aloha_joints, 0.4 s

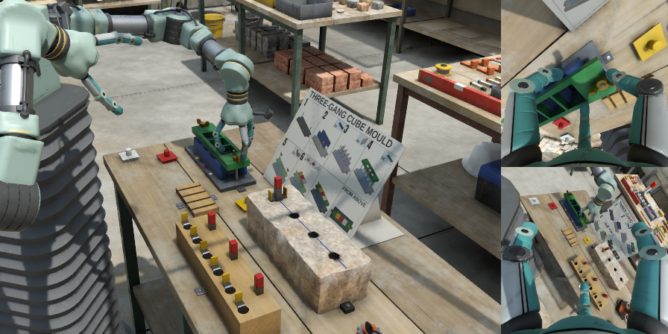R joints 69 35 -20 136 -114 110 -107, 359 -68 466, 19 79 -58, 97 -23 2, 142, tips 0 -82 147, 71 41 147, -71 41 147. L joints 79 54 -95 92 -124 91 -42, 506 349 106, 0 0 -100, 59 -81 0, 74, tips 0 45 147, 39 -22 147, -39 -22 147. Torso joints 455. Base. Camera 881 -1011 831, -21 85 -49, 97 24 0
[1.380, 0.946, -1.653, 1.607, -2.169, 1.593, -0.734, 0.52, 0.000, 0.045, 0.147, 0.039, -0.022, 0.147, -0.039, -0.022, 0.147, 1.208, 0.613, -0.341, 2.380, -1.983, 1.915, -1.869, 1.00, 0.000, -0.082, 0.147, 0.071, 0.041, 0.147, -0.071, 0.041, 0.147, 0.455, 0.000, 0.000, 0.000]

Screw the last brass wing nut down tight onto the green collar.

[1.385, 0.947, -1.663, 1.616, -2.165, 1.586, -0.798, 0.52, 0.000, 0.045, 0.147, 0.039, -0.022, 0.147, -0.039, -0.022, 0.147, 1.208, 0.613, -0.341, 2.380, -1.983, 1.915, -1.869, 1.00, 0.000, -0.082, 0.147, 0.071, 0.041, 0.147, -0.071, 0.041, 0.147, 0.455, 0.000, 0.000, 0.000]
